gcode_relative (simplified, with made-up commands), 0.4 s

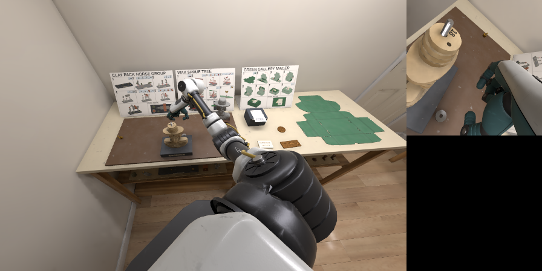R 547 -363 150, 0 -1 -100, 64 77 -1, 25, tips 16 19 107, 16 75 108, 6 43 74, -10 40 66, -22 39 59. Base. Head -45 50. Camera 47 -60 694, 45 -45 -77, -71 -71 0

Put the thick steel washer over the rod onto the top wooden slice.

G91 G1 X-2.2 Y-12.4 Z-72.1 A0.3 B0.4 C0.1 S22.1
M100 (thumb) 0.0 1.3 -1.1
M100 (index) 0.5 -1.0 -0.6
M100 (middle) 0.0 1.0 -0.1
M100 (ring) -1.0 0.8 0.6
M100 (little) 0.9 0.0 0.0
